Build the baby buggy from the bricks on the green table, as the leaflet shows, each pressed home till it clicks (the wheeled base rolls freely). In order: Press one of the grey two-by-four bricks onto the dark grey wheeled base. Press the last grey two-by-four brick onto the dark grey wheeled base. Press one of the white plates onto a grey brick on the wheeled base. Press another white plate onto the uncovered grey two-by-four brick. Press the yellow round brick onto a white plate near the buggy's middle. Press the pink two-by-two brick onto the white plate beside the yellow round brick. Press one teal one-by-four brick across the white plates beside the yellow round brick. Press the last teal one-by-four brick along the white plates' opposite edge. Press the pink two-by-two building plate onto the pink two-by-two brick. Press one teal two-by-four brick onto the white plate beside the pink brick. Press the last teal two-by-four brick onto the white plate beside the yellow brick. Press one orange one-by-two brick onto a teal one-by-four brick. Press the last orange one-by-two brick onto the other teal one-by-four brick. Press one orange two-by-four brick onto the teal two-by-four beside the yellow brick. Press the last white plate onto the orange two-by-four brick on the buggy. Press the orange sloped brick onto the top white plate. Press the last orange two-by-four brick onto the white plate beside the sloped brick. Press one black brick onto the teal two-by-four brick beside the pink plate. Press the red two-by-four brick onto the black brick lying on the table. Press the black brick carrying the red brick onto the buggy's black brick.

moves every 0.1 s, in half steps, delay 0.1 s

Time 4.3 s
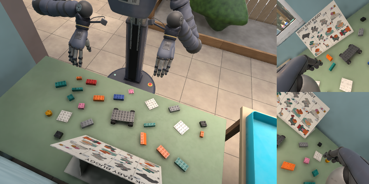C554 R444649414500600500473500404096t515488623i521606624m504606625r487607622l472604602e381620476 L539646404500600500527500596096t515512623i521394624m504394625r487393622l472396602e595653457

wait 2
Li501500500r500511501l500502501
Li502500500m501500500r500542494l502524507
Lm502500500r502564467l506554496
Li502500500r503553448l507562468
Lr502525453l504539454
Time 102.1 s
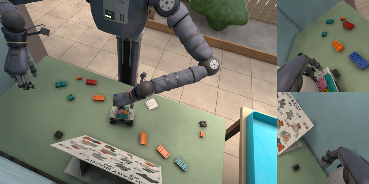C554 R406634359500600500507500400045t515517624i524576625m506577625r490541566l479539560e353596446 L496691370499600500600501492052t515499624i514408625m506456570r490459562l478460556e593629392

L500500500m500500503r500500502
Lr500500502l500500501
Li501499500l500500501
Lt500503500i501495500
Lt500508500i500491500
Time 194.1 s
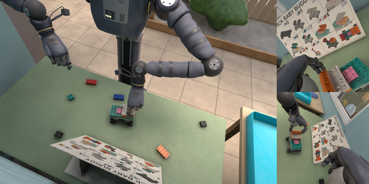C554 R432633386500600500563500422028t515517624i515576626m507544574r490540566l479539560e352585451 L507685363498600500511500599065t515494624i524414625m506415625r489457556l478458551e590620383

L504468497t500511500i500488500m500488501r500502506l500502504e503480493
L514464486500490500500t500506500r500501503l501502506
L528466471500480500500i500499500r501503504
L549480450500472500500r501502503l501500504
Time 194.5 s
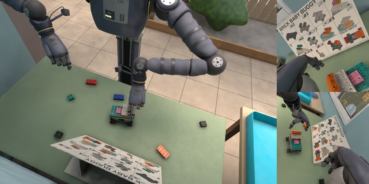C554 R432634385500600500563500422028t515517624i515576626m507544574r490540566l479539560e352585451 L508679362498600500509500600090t515506624i524401625m506401625r490459561l478460555e591617382

L566498433500466498500r500501503
L573516424500462498500l500500502
L573530424500462500500r500499501e514488510
L570540428500462500500r500499502
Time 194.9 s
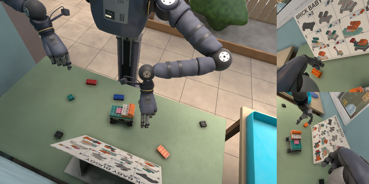C554 R432634386500600500563500422028t515517624i515576626m507544574r490540566l479539560e352585451 L523679347499600500481500598089t515505624i524401626m506401626r490460565l479461559e596613385

L568546431500462500500
L564552433500462498500r500500501
L564556433500462498500
L562558433500462500500
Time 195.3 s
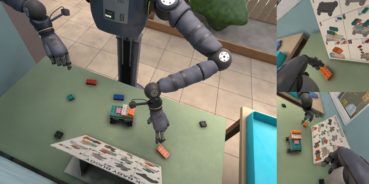C554 R432634386500600500563500422028t515517624i515576626m507544574r490540566l479539560e352585451 L537689332500600500454500589089t515505624i524401626m506401626r490460566l478461560e597613385

L561556436500464500500e475518486
L550546447500470498500
L538534462500476498500
L521518480
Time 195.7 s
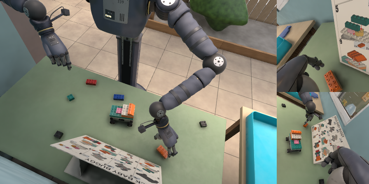C554 R432634385500600500563500422028t515517624i515576626m507544574r490540566l479539560e351584451 L549700319500600500434500575089t515505624i524401626m506401626r490460566l478461560e592617383

L507506495
L500500500498500500500
hold
hold
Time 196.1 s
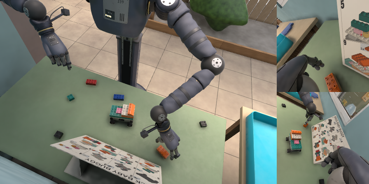C554 R432634386500600500563500422028t515517624i515576626m507544574r490540566l479539560e352584451 L551702317500600500431500573089t515505624i524401626m506401626r490460566l478461560e590619382

L500520500t500494501i500504500m500504500
L500540500t500493501
L498546500i500504500m500504500
L500540498t500496500i500504500m500504500
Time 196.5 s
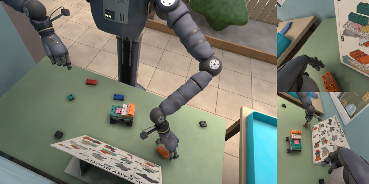C554 R432634386500600500563500422028t515517624i515576626m507544574r490540566l479539560e352584451 L551707317500600500431500573080t515500625i524405626m506405626r490460566l478461560e589621382

L500526500t500497500i500504500m500505500
L500512500i500504500
L500504500t500497500i500504500m500505500
Li500504500m500505500
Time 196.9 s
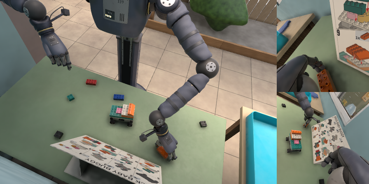C554 R432634386500600500563500422028t515517624i515576626m507544574r490540566l479539560e352584451 L551712317500600500431500573072t515497625i524410626m506409626r490460566l478461560e587624382

Lt500497500i500504500m500505500
Lt500497500i500504500m500505500
Li500504500m500505500
Lt500497500i500504500m500505500
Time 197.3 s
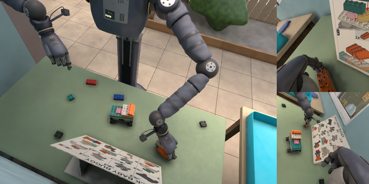C554 R432634386500600500563500422028t515517624i515576626m507544574r490540566l479539560e352584451 L551712317500600500431500573064t515494625i524414626m506415626r490460566l478461560e587624382

Lt500501500i500504500m500502500
Lt500502500i500504500m500500499
Lt500501500i500499500m500501500
Lt500491500i500502500m500504499r500500499l501500499
Lt501483499i500505499m500508499r500500497l501500497
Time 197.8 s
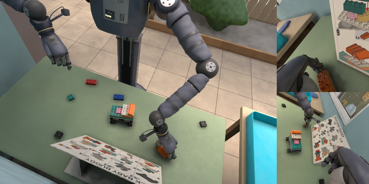C554 R432634386500600500563500422028t515517624i515576626m507544574r490540566l479539560e352584451 L551712317500600500431500573063t515495625i524418626m506417625r490460566l478461560e587624382

Lt501478498i499510499m500511498
Lt501481498r500500497
Lt501480498i499512499m500513497r500500497l501500497
Lr500500497
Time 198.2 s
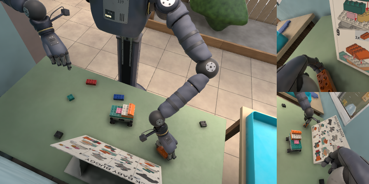C554 R432634386500600500563500422028t515517624i515576626m507544574r490540566l479539560e352584451 L551712317500600500431500573058t515492625i524418625m506418625r490460563l479461557e587624382

Lr500500497
Lt500479498i499510499r500500497l500500498
L500496502
L500474502
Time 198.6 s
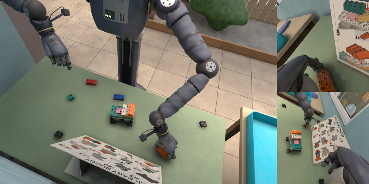C554 R432634386500600500563500422028t515517624i515576626m507544574r490540566l479539560e352584451 L551712317500600500431500573058t515493624i524419625m506419625r491460560l479461554e587624382

L496448503500502500500r499499498l500499498e518472497
L480428517500512500500e526462500
L461422535500524500500
L447424547500530500500
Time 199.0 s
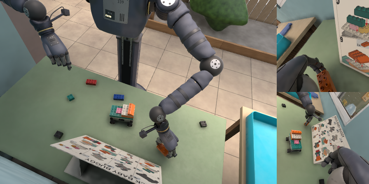C554 R432634385500600500563500422028t515517624i515576626m507544574r490540566l479539560e352585451 L549703319500600500434500575058t515493624i524419625m506419625r490460557l479460552e590619382

L439432552502532500500t501479498r500498499l500499499
L436438557502532500500
L432444559500532500500
L431450562500532500500e499486492
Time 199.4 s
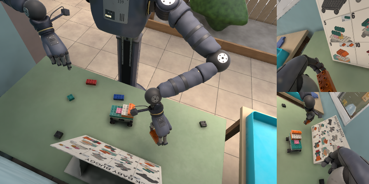C554 R432634386500600500563500422028t515517624i515576626m507544574r490540566l479539560e352585451 L537687330500600500453500588058t515493624i524419625m506419625r490458556l478459551e595614384

L427456562502532500500
L425464564502534500500
L423472567500532502500
L422482569500532502500
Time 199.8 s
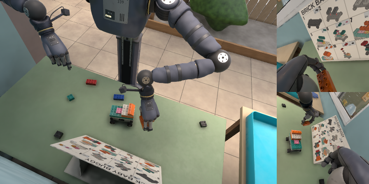C554 R432634386500600500563500422028t515517624i515576626m507544574r490540566l479539560e352585451 L521678343501600500476500597058t515493624i524419625m506419625r490458556l478459551e593613382

L422490571502532500500e457520474
L422504569502532500500e451524473
L427516564500530500500e450530478
L450534544500522500500
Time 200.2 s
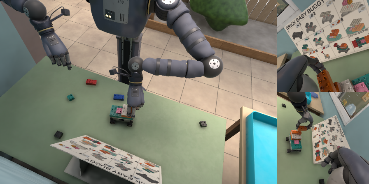C554 R432634386500600500563500422028t515517624i515576626m507544574r490540566l479539560e352585451 L505675358500600500499500600058t515493624i524419625m506419625r490458556l478459551e585617377

L477542522500514500500
L495530507
L500512500500502502500
hold
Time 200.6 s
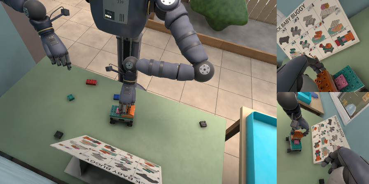C554 R432634386500600500563500422028t515517624i515576626m507544574r490540566l479539560e352585451 L498682364501600500511500599058t515493624i524419625m506419625r490458556l478459551e580623376

hold
L505506495
L511512492
L509512494
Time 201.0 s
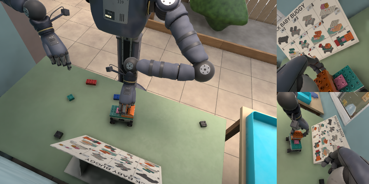C554 R432634386500600500563500422028t515517624i515576626m507544574r490540566l479539560e352585451 L498683364500600500512500599058t515493624i524419625m506419625r490458556l478459551e580623377

L504506497
L500508500
L500512500
hold
